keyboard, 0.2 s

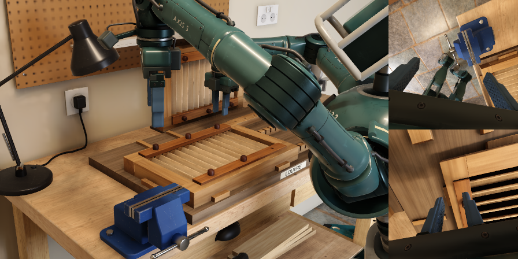R 95 489 1466, 0 100 0, 70 0 -72, 31. L -67 274 819, 0 100 0, -15 0 99, 110. Base. Camera 621, 1 36 93, 100 -2 0

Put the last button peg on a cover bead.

R> d29 w35
